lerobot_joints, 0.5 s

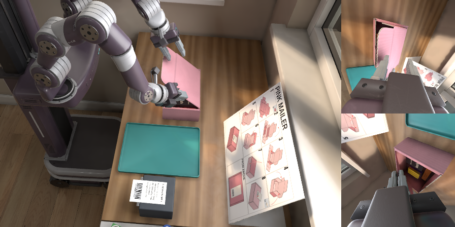R joints 12 23 24 115 117 43 -49, 515 -148 877, 64 49 -60, -66 -5 -75, 7. L joints -34 28 -15 114 -27 33 144, 478 -24 976, 44 0 -90, 90 0 44, 50. Torso joints 605. Base. Camera 472 -904 1766, 0 60 -80, 100 5 4
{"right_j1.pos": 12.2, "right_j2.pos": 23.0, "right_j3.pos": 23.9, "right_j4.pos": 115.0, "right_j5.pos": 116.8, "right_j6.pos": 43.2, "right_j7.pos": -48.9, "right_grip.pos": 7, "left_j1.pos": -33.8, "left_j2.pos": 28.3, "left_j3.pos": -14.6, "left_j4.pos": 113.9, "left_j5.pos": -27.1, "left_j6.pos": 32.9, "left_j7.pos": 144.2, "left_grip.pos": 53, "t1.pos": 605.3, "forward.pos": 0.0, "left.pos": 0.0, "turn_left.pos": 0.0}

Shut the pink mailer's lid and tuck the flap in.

{"right_j1.pos": 12.0, "right_j2.pos": 23.2, "right_j3.pos": 23.8, "right_j4.pos": 115.0, "right_j5.pos": 117.0, "right_j6.pos": 43.1, "right_j7.pos": -48.9, "right_grip.pos": 0, "left_j1.pos": -35.5, "left_j2.pos": 27.4, "left_j3.pos": -12.8, "left_j4.pos": 118.1, "left_j5.pos": -31.0, "left_j6.pos": 28.9, "left_j7.pos": 149.6, "left_grip.pos": 53, "t1.pos": 605.2, "forward.pos": 0.0, "left.pos": 0.1, "turn_left.pos": 0.0}
